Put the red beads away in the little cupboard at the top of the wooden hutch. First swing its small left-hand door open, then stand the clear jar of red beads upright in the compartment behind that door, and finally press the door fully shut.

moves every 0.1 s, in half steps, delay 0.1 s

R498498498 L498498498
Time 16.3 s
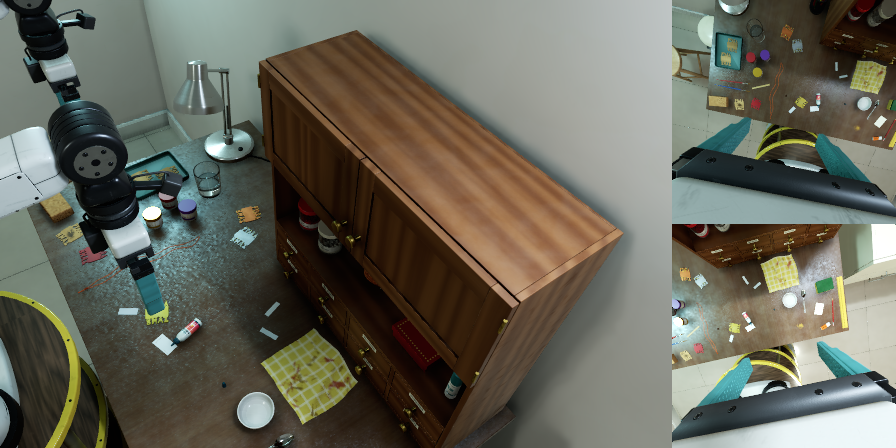C548 R430667368500600500557500418110e355621327 L376667462500600500557500418110e302622420

R504502500500500498500 L510500497500500496500
R514508503501500494500 L528504496501498488500
R529516506501502488500 L552508496502496480500
R541524509503504484460 L574510492502494470460
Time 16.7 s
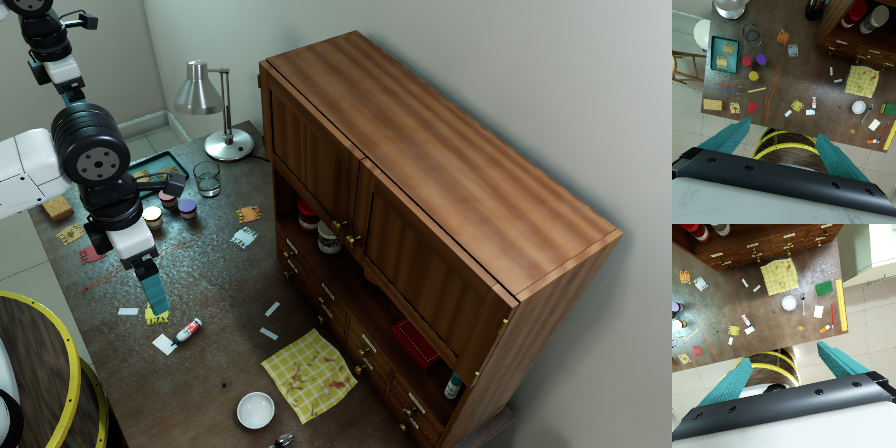C548 R433669369505600500557498418110e355621327 L382668461508600501558496419110e302622420

R551532512502502480500 L588512491501492464460
R559534511504502478500 L593512488499490464460
R561536513504502476500 L595510486497488462476
R563540515504502474500 L595512484495488462500
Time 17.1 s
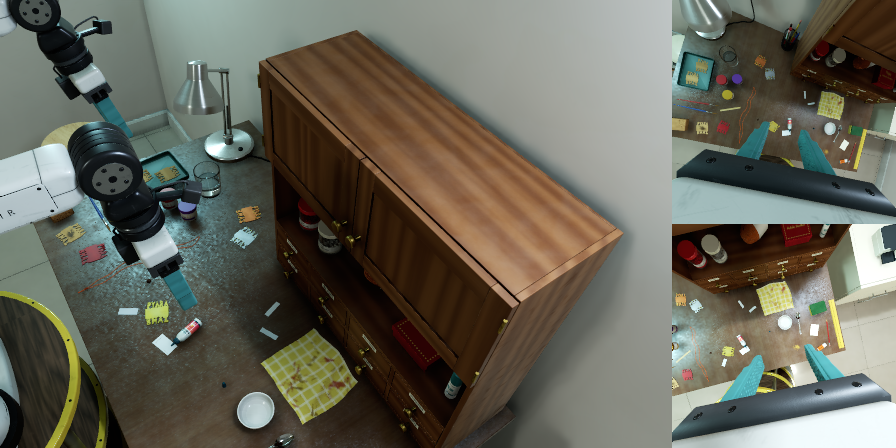C548 R446677372520598502554491416070e356622327 L403671459533594501561480423046e302622420

R561540515504500474500 L593510482493486462500
R561540513504500476500 L591510482493484464500
R559542513506498475500 L589510481491484465500
R559544515506496473500 L588512477489484465500
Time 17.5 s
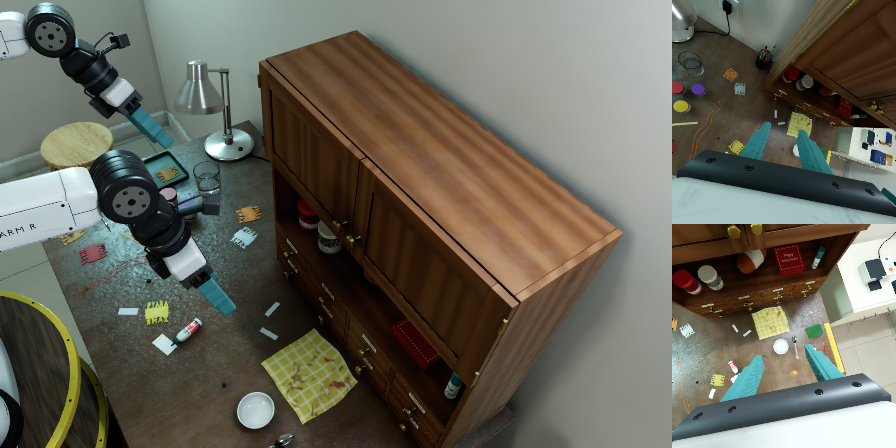C548 R460686375537593505552484416070e358622328 L423674455556583501561460432046e303622420

R557544515506496473500 L586512475487484467500
R555546515506496475500 L584510475487482467500
R553546514508494475500 L580510473487482467500
R549548514510492475500 L578510471485482469500
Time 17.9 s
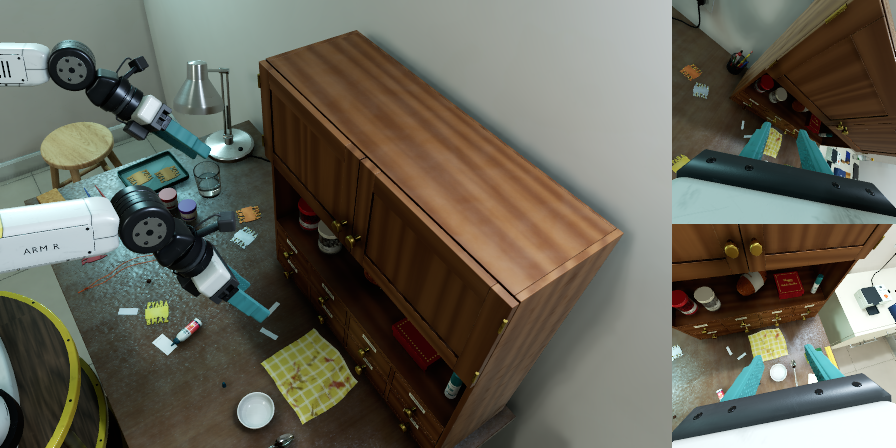C548 R473696379553584511552478417070e360622329 L442677450574567503557439445046e308623421

R547550516512492477500 L576510470485480469500
R546552516512492479500 L574512468485480469500
R541554515514490479500 L571512466483480469500
R535552513514490479500 L569512464484480471500
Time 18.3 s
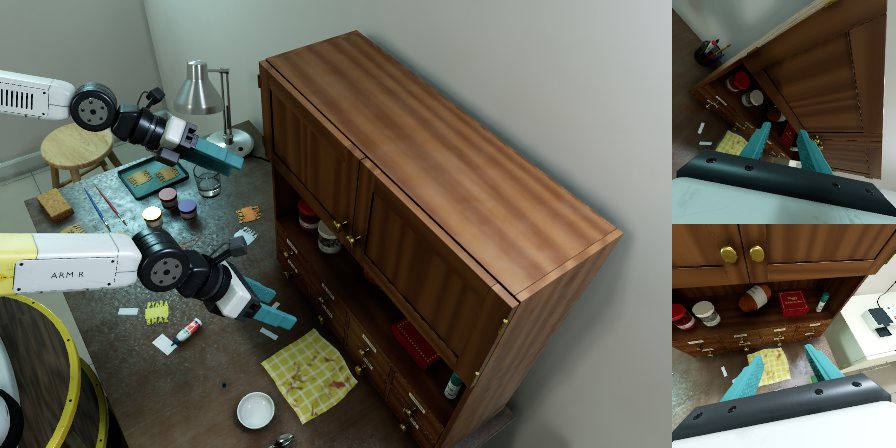C548 R484708382565573522554477419070e366623332 L459679444586550508549422461046e316624421

R529552514516488481500 L567510462486480471500
R525554514519488482500 L565510460486478471500
R523552510519490484500 L559512459486478471500
R517550511519490488500 L555510457486480471500
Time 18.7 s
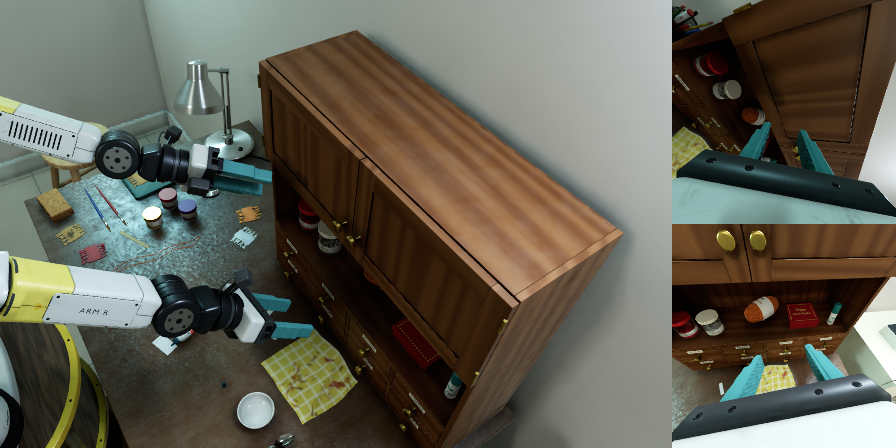C548 R490720385571560537557481420070e376627332 L474682435593533517536409478046e329627414

R511548511521488490500 L553510457486478471500
R505546512523488490500 L551510458488478471500
R501546510523490492500 L545510456490478471500
R497542510523490492500 L541510456487478469500
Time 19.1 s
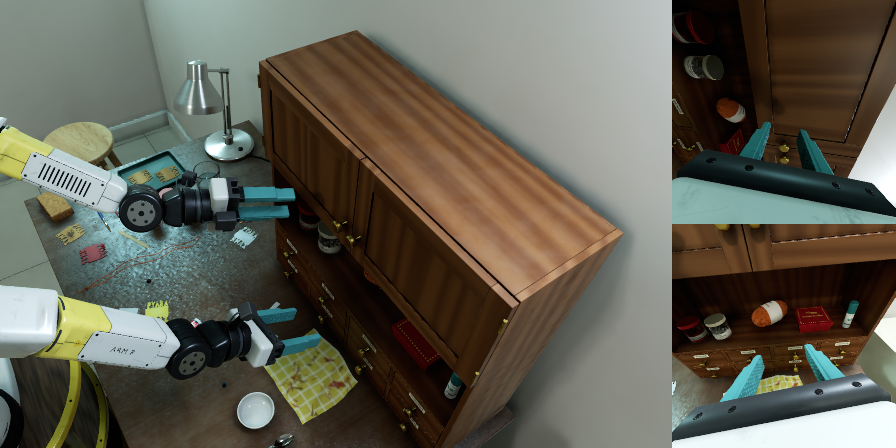C548 R492731388571548551563490423070e389633327 L485685426594515530518402492046e344632407

R495538508522490494500e558540475 L545508458490480471500
R493532507518492497500 L553506463492482475500
R492524505514494497500 L560504473495488482500
R494516504512496497500 L561502489
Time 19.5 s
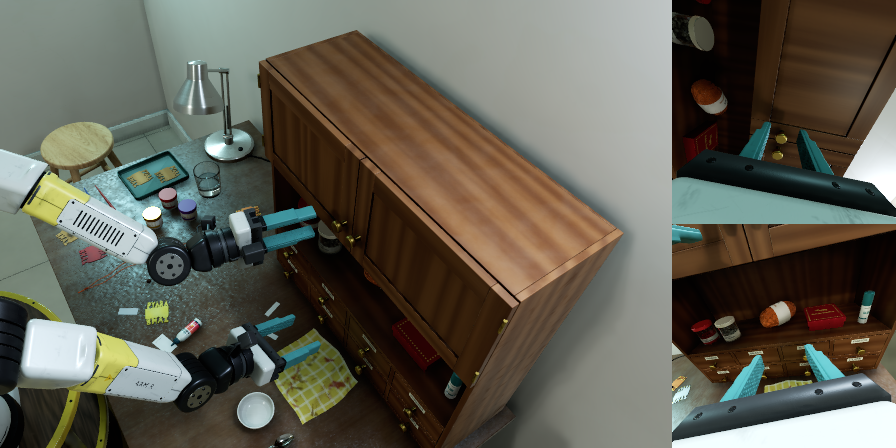C548 R491738389569538561567498426070e399640323 L498687418591501542501400500046e359643398

R494508502 L552498500
R496502500502498500500 L540496501500500498500
L522496500
hold
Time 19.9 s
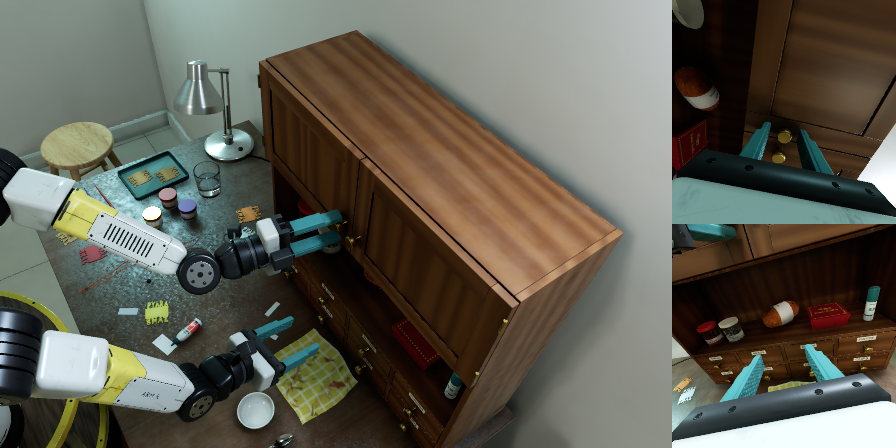C548 R491740389568536564568500427070e401642322 L508687418591500543500400500046e366649397

L498496500
L496498500500500500460
L496498500500500500460
L496498500500500500460
L496498500500500500460
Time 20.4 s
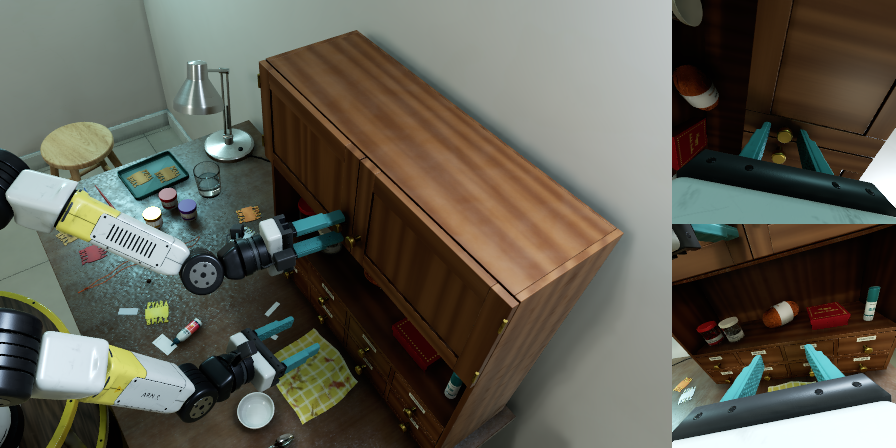C548 R491740389568536564568500427070e401642322 L508687418591500542500400500032e366649397

L496500500500500500477
hold
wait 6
R494496500
hold
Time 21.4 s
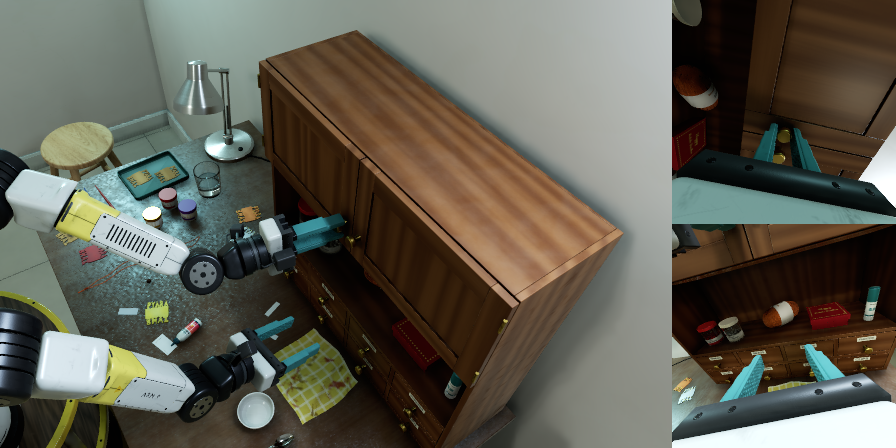C548 R491740389568536564568500427070e401642322 L508687418590500543500400500024e366649397

hold
L494500499500502500500
L481500492500506500500
L464500481500512500500
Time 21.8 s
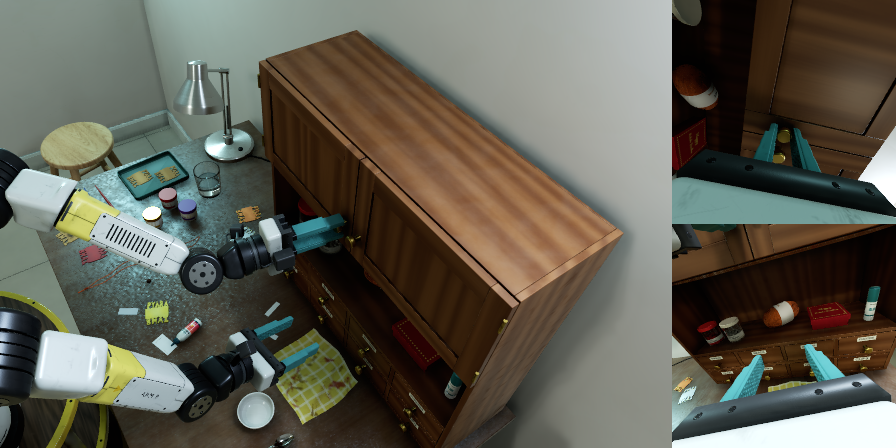C548 R491740389568536564568500427070e401642322 L507687417591499541499400500024e365648398

L439498471500522500500
L425498466500528502500
L413498467500532502500
L405498470500534502500
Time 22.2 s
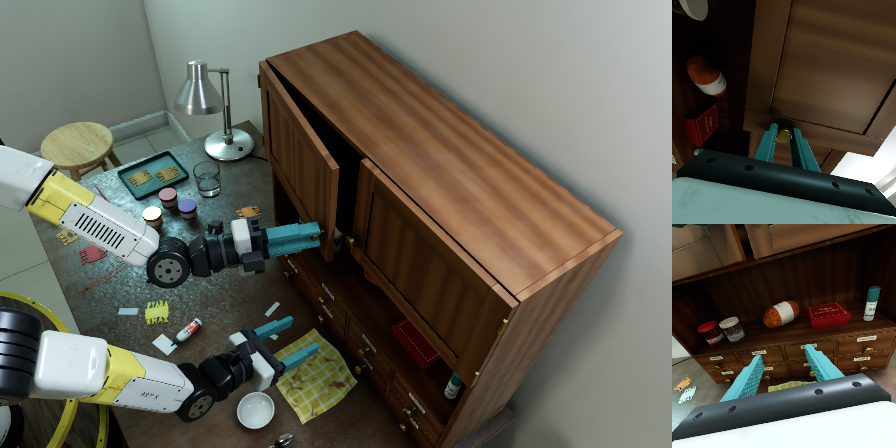C548 R491739389568536564568500427070e401642322 L492687410598499521499400500024e353638406

L400498476498534502500
L396498483498532500500
L395498489500532500500
R496498504 L395498497500530500500e426474532
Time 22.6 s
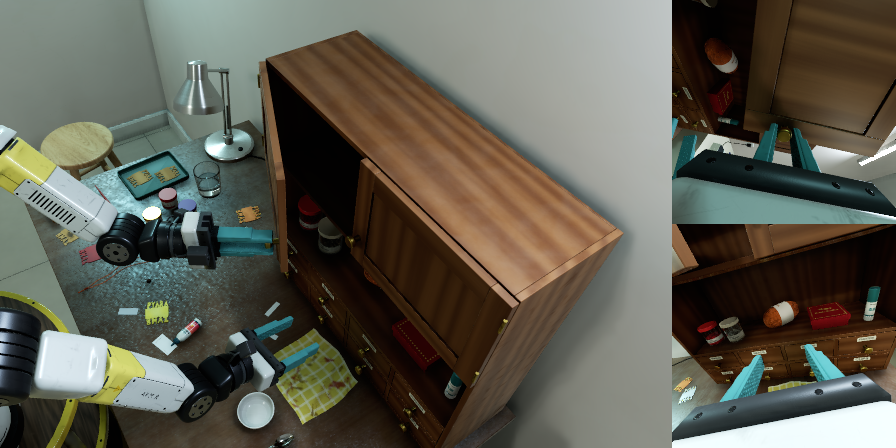C548 R491739389568536564568500427070e401642322 L470687405600499494499400500024e336630417

R490500519500500498500 L394498505500528500500
R481502538 L395498511502528500500
R471506563502500498500 L397498519502526500500
R463508581504502498500 L398498525500524500500
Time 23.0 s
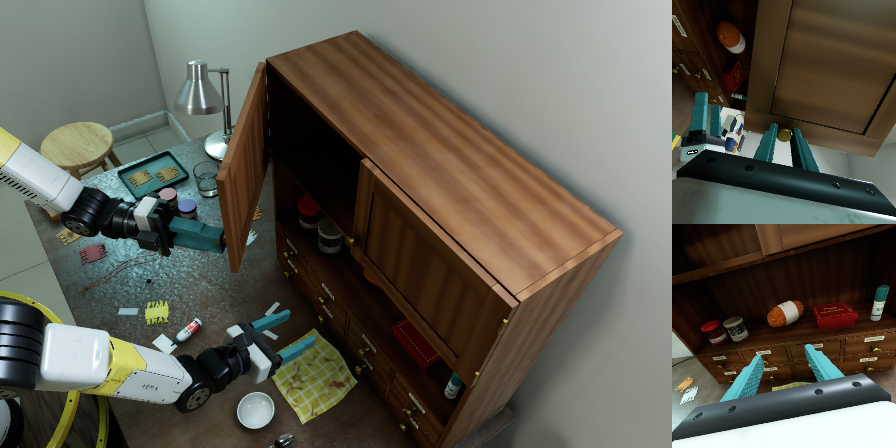C548 R488740397569535564568500427070e402642326 L448687406596500472500400500024e320625422

R457510592504502496500 L400498532500524500500
R456508596 L403498538500522500500
R456508596502500496500 L405498546500518500500
R458508594504500496500 L408498552500516500500
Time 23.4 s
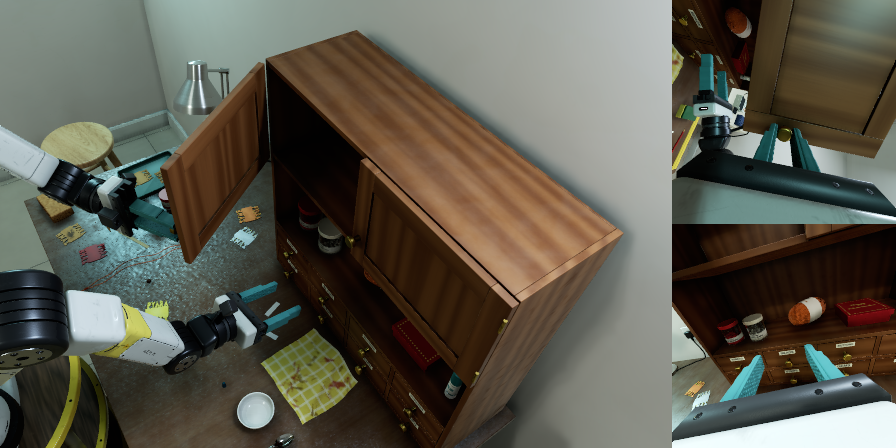C548 R479743418570532564568500426070e405644339 L427687413589500455500400501024e308624424

R458510594504500496500 L412498557502514500500
R458508596 L419500561502512500500
R460508598504500498500 L423500567500510500500
R464510597504500496500 L428500572500508500500
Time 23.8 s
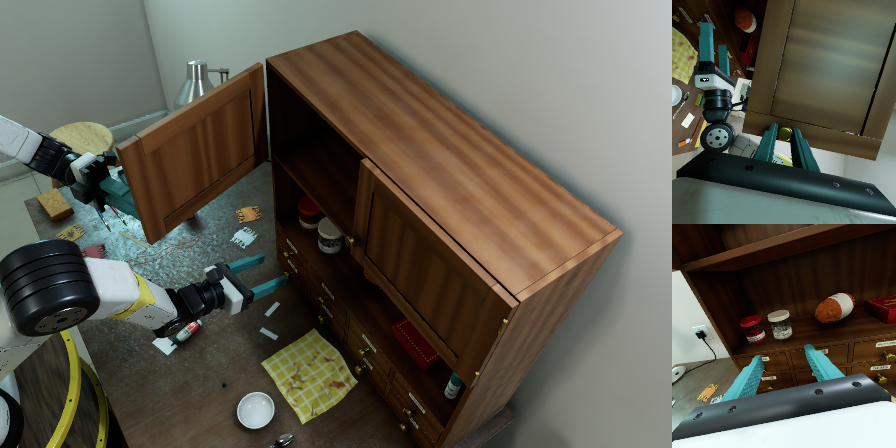C548 R470745439571528565568500426070e408649354 L409687426584500445500400500024e303624426

R478510598 L434500574500504500500
R494508597502502498500 L444500571500502500500
R515508579e516538549 L459500558
R533506557 L471500541
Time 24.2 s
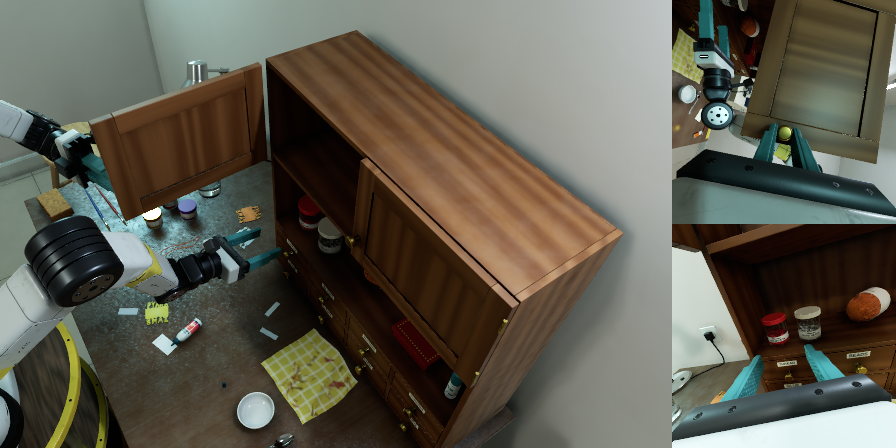C548 R468748460572526564567499426070e410656369 L397687441582500443500400501024e302625431

R535502535 L486500519
R524498522
R515498513
R511498507
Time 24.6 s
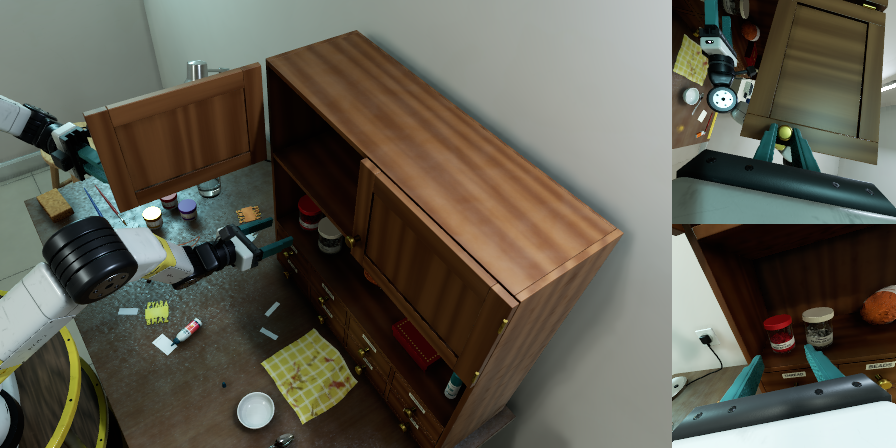C548 R475748466572526564567500426070e411659371 L396687444582500443500400501024e302625431

hold
R500498500
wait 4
R500498496
hold
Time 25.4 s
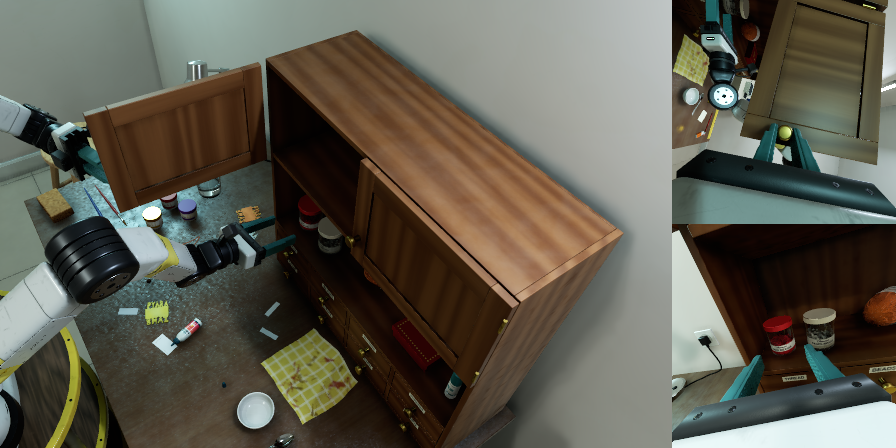C548 R475748467572526564567500426070e412660372 L396687443582500443500400501024e302625431

R500498496
hold
hold
hold
R511502509502498500500
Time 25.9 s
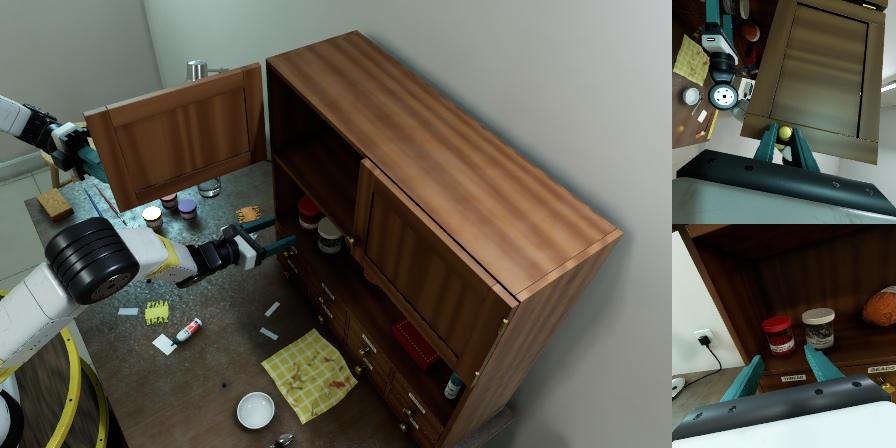C548 R476748467572526564567500426070e412660371 L396687443582500443500400501024e302625431

R522506524
R533508537
R542508545
R544508543
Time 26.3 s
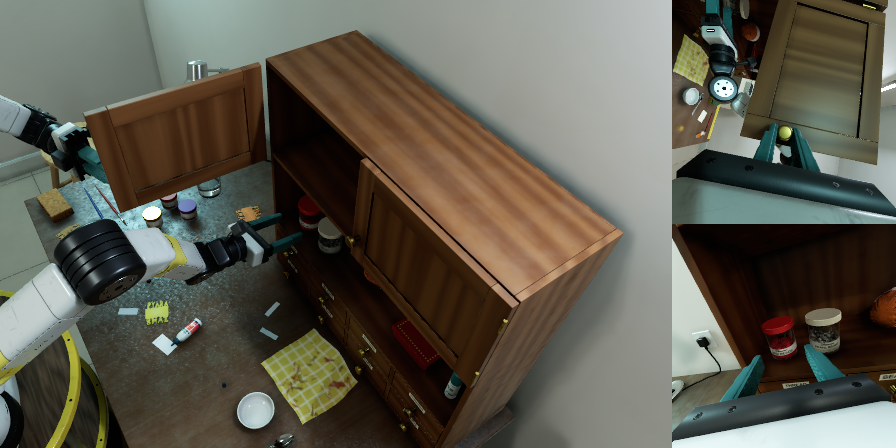C548 R481750473571526565568500426070e414666376 L396687443582500443500400501024e302625431

R541504537
R535502529
R526500524
R520500518
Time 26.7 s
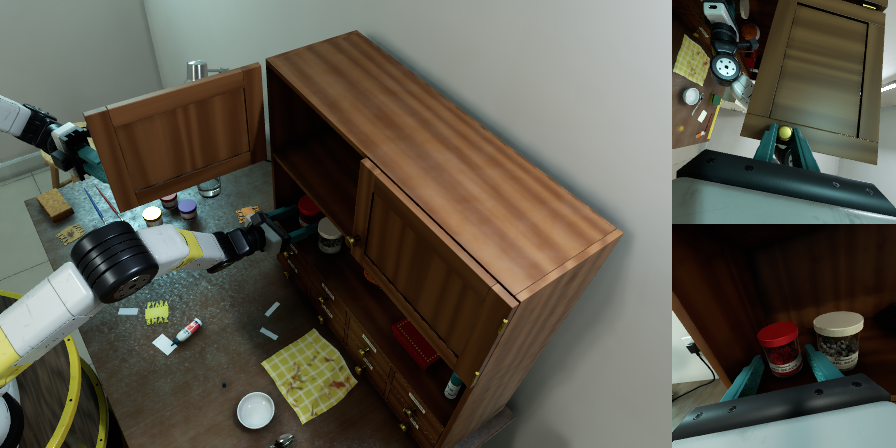C548 R490751481571526565568500426070e416672380 L396687443582500443500400501024e302625431

R517498515
R511498507
hold
hold
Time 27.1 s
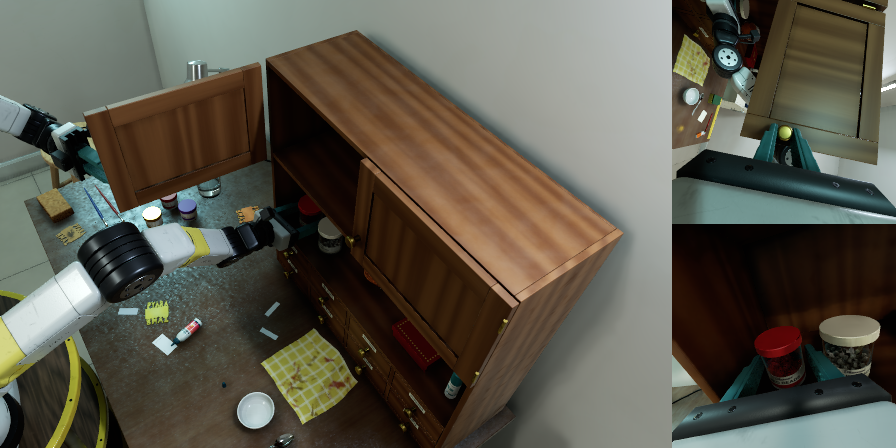C548 R493751484571526565568500426070e416674381 L396687444582500443500400501024e302625431

R498498498502498500484
hold
R500498498500500500500
R498498498
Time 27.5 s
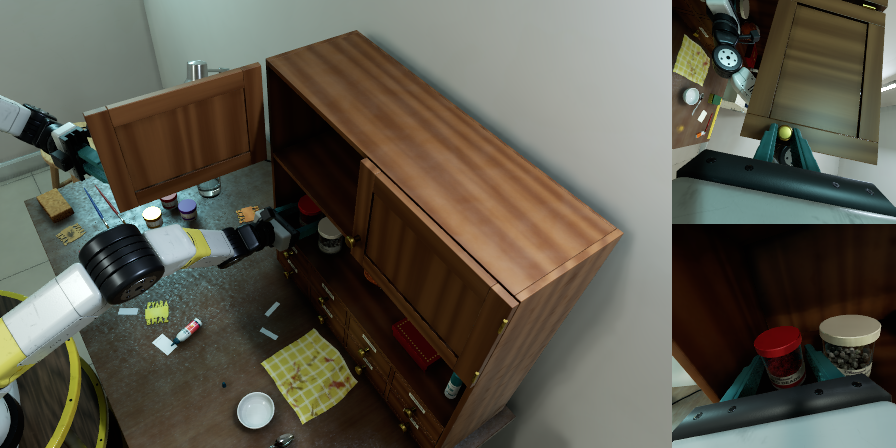C548 R493751484571525566568501427070e416674381 L396687443582500443500400501024e302625431

hold
hold
hold
hold
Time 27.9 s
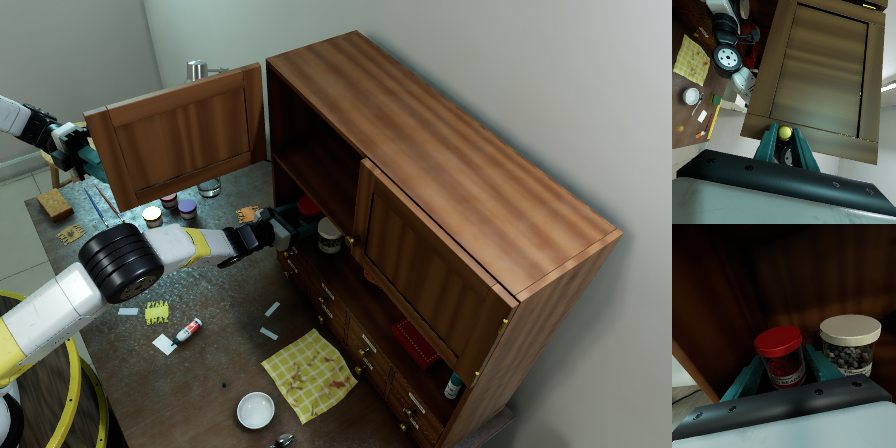C548 R493751484571526566568500427066e416674381 L396687443582500443500400501024e302625431

hold
hold
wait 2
R489486487
R474474474
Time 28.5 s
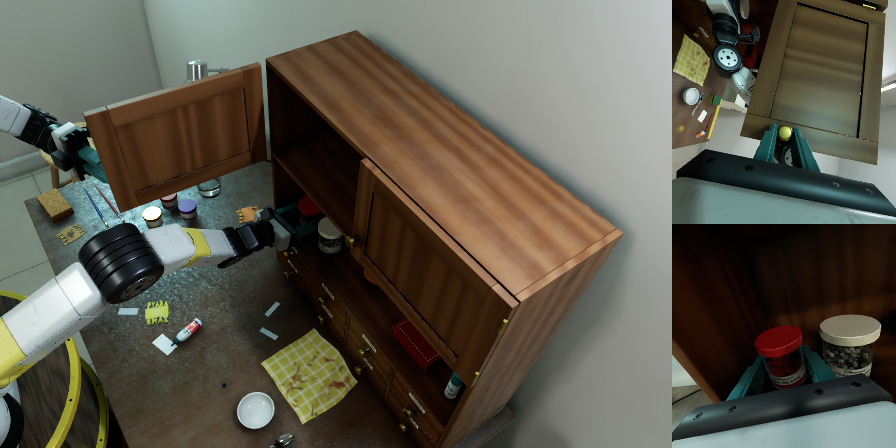C548 R492751483571526566568500427059e416673380 L396687443582500443500400501024e302625431

R454474454
R439478437
R432476427e484450457
R436470425e480448453
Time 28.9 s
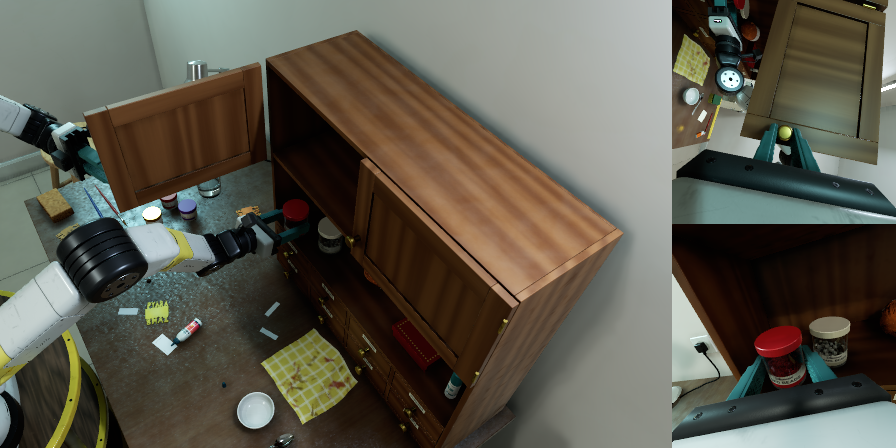C548 R480746471571526566568500427059e412661372 L396687443582500443500400501024e302625431

R448452430e472440450
R465430437
R488412447
R505402459
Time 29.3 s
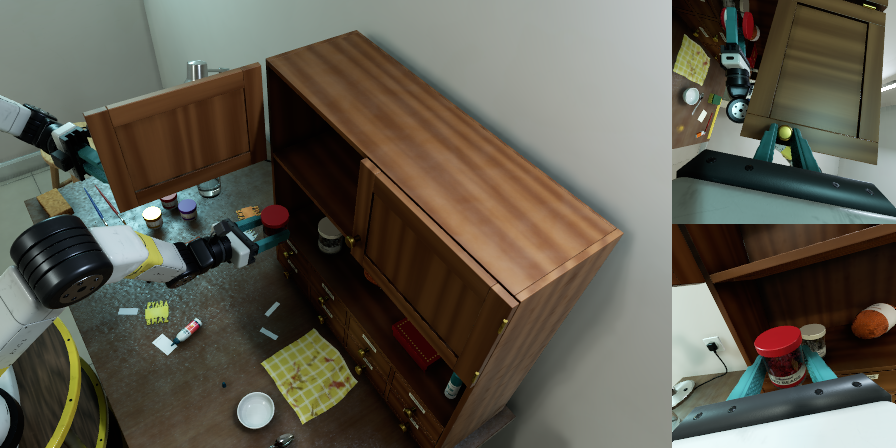C548 R473732458571526566568500427059e404646360 L396687443582500443500400501024e302625431

R513398467
R516398471
R518398472
R518398472500498498500
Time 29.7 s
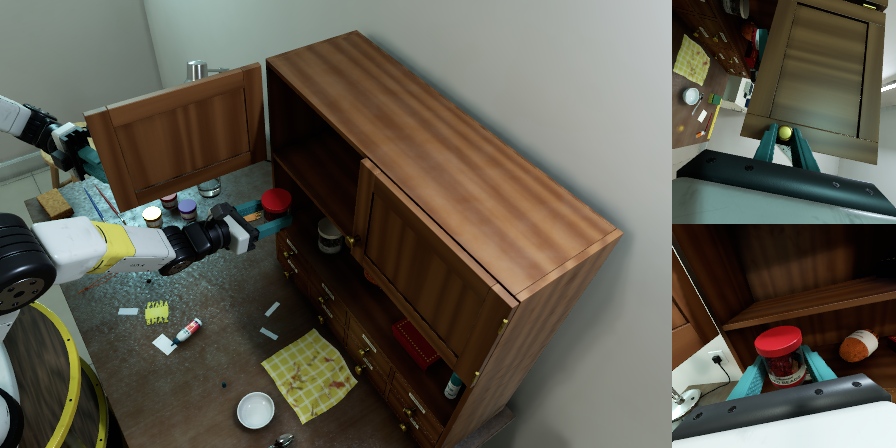C548 R476710451571526566568500427059e392635349 L396687443582500443500400501024e302625431

R516400473
R516408473
R512428479
R507452485
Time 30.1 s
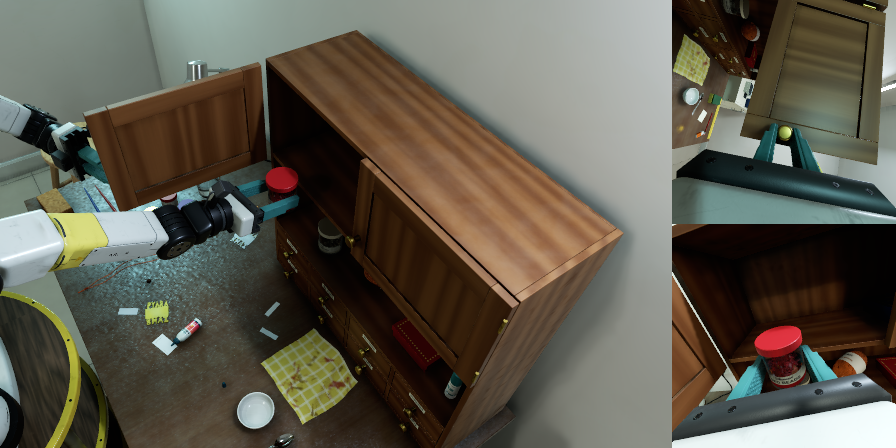C548 R480691446570526566569500427059e382629342 L396687443582500443500400501024e302625432

R503474492
hold
hold
hold
R511498509
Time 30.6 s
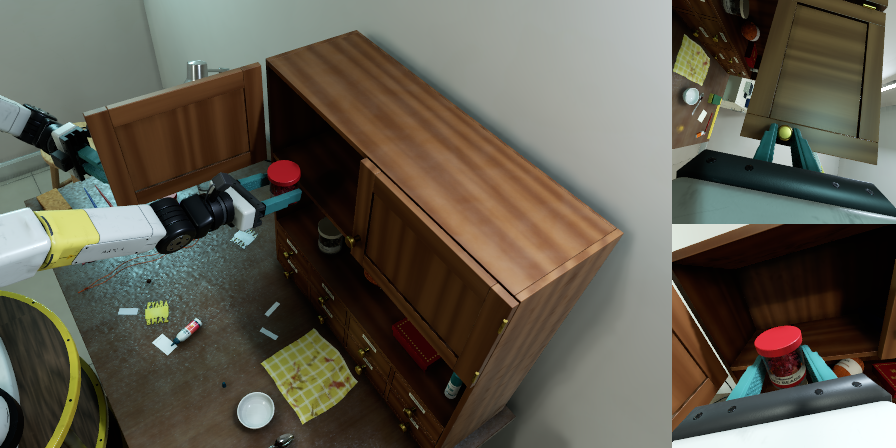C548 R480688445570525566569500427059e381629341 L396687443582500443500400501024e302625431

R526500522
R541502535
R550504544
R556504552
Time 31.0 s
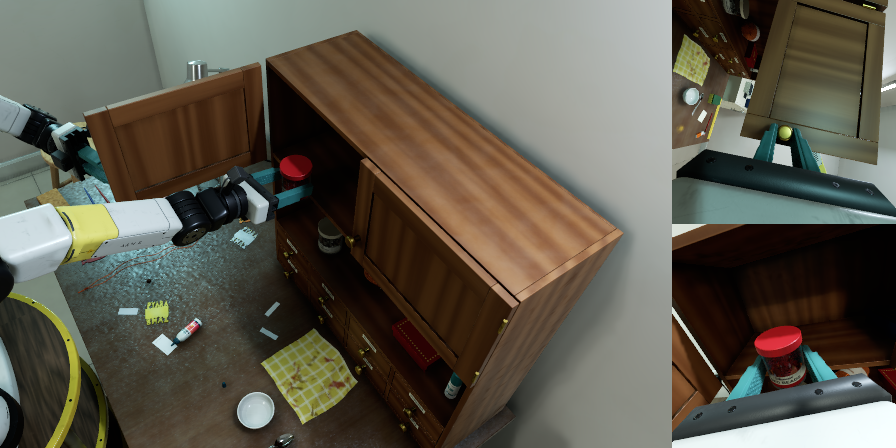C548 R489689453570526566569500427059e389633347 L396687443582500443500400501024e302625431

R561502553
R558502551502502500500
R552504548
R541508535500500500500
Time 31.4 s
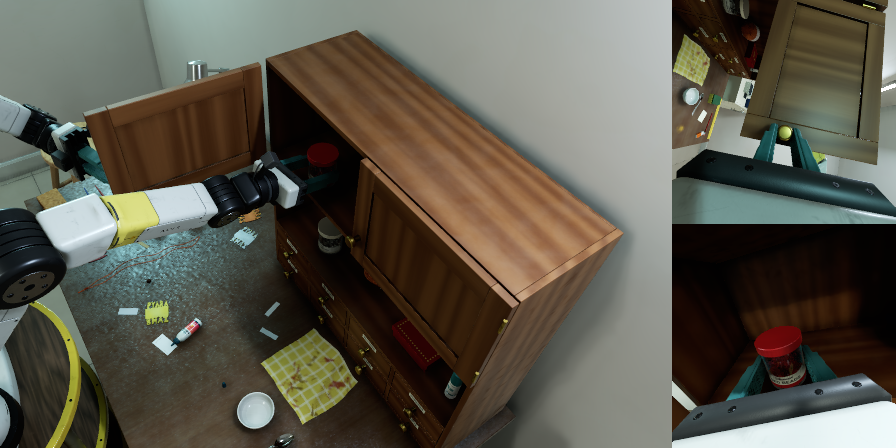C548 R502690465571526566568500427059e398641358 L396687443582500443500400501024e302625431

R528512520500500500500
R513512511
R504512504
hold
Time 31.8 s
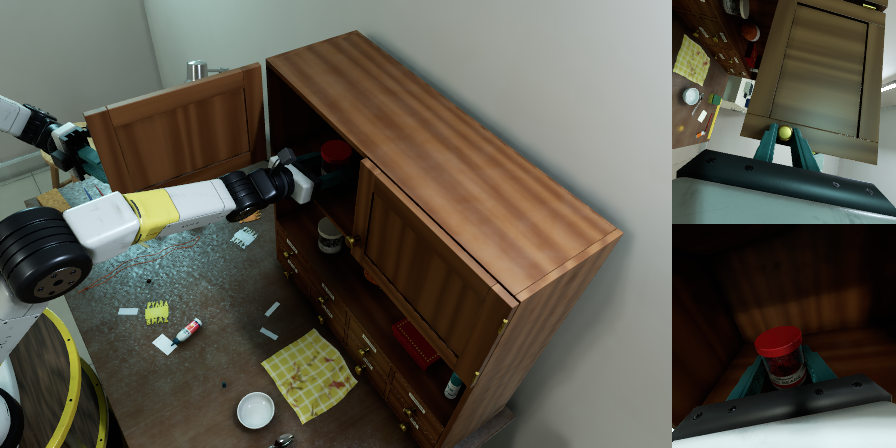C548 R506693468570526566568500427059e401645362 L396687443582500443500400501024e302625431

hold
R498500498
hold
R498500498500500500526
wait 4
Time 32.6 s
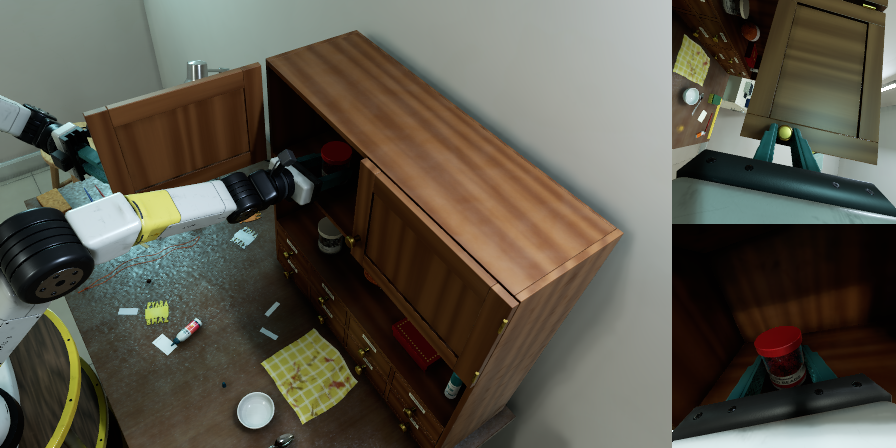C548 R506694468570526566568500427073e402645362 L396687443582500443500400501024e302625431

hold
R496496496
R485496487
R472494474
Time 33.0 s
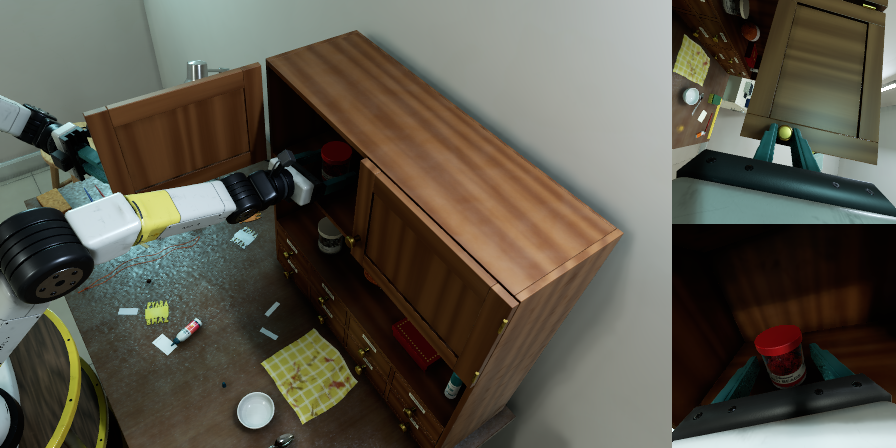C548 R505694467570526566568500427085e401644361 L396687443582500443500400501024e302625431

R456490457
R445488446
R439488443
R441490445e466470451
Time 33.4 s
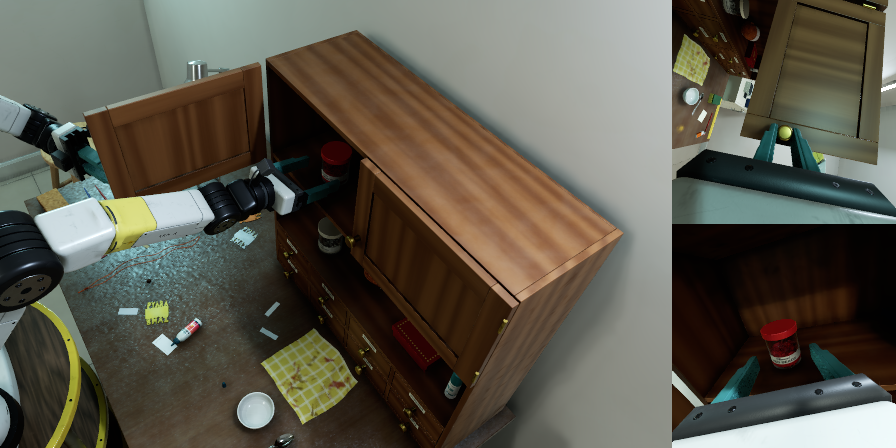C548 R494692457571525566568500427085e393637351 L396687443582500443500400501024e302625431

R454492458
R469494470
R483496485
hold
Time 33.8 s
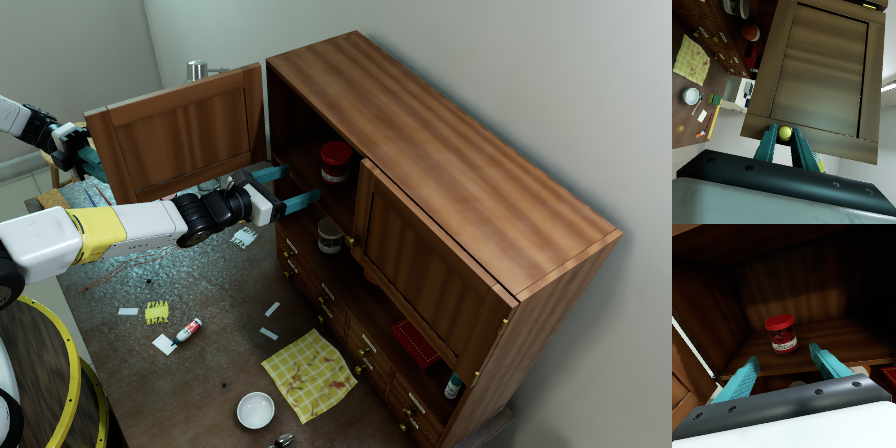C548 R487691450571526566568500427085e388633345 L396687443582500443500400501024e302625432

hold
hold
R493498483 L509500483
R487498461 L521500464
R481500435 L537500443502498500500
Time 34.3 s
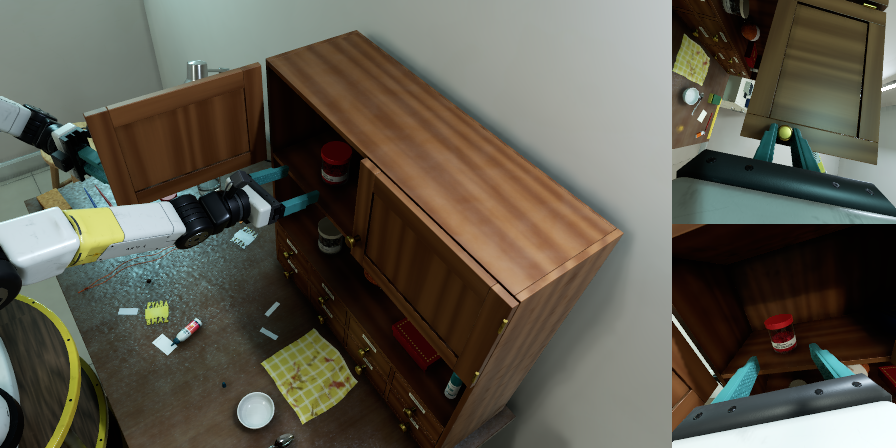C548 R486691448571526566568500427085e387631342 L397687441582500443500400501024e302625430

R477502420 L552500429502496500500
R484506409 L566500424500494500500
R496512404498502502500 L572500428500490500500
R510516405498504502500 L577500433500488500500
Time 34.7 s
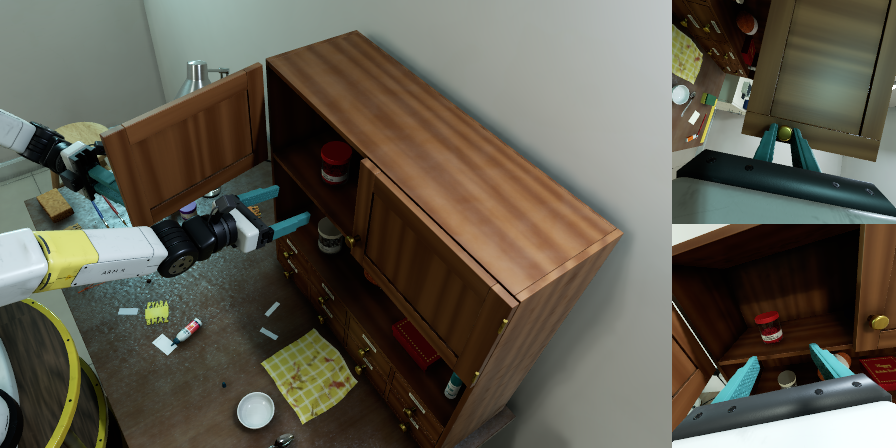C548 R483692430571526566568500427085e380628331 L410687426585499447500400501024e303624426

R520518408498504502500 L581498441500486500500
R533522409498504502500 L588498447502484500500
R537526411498506502500 L590498452502482500500
R539526412498506502500 L593498460500478500500
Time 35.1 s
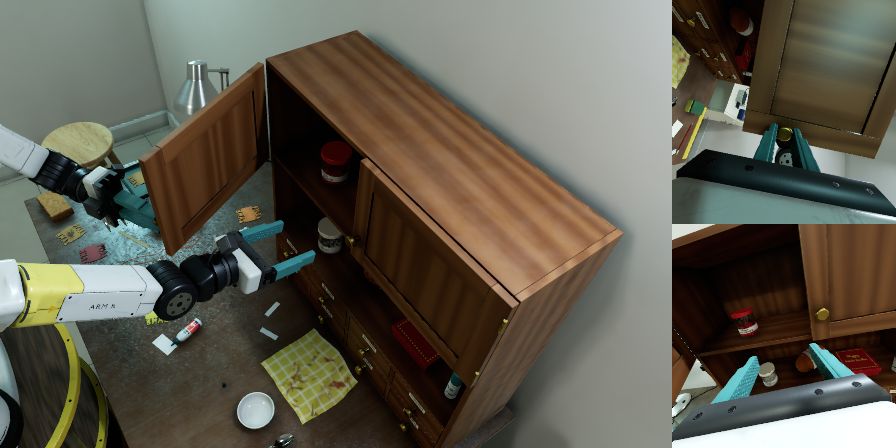C548 R489697409572528563566500424085e379629325 L428687413590500457500400500024e310624424

R539524414498506502500 L596498468500476500500
R541524412496506502500 L598498476500474500500
R541526414496506504500 L601498482500474500500e573514480
R541524414 L603498489498472500500
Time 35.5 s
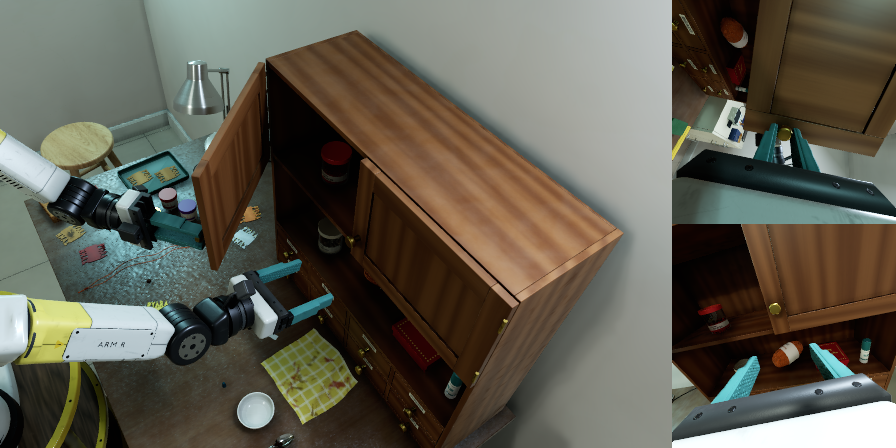C548 R498703390575531559562500422085e383631318 L450687405597500475500400500024e323626421

R539524414498506502500e525524458 L604498497498468500500
R537522417498506502500e523524460 L603498506500468500500
R534520425498504502500 L601498514500468500500
R525516444498504502500 L600498522500466500500
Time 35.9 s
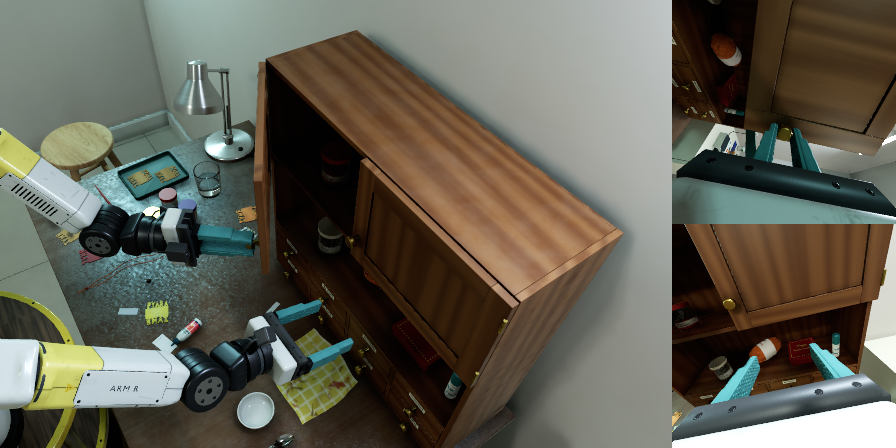C548 R507708372576533556559501419085e387636310 L473687405600500498500400500024e340631413

R517510462498504500500 L599498528500464500500
R506504481 L595498534500464498500
L588498539500466498500
L571498536500472498500
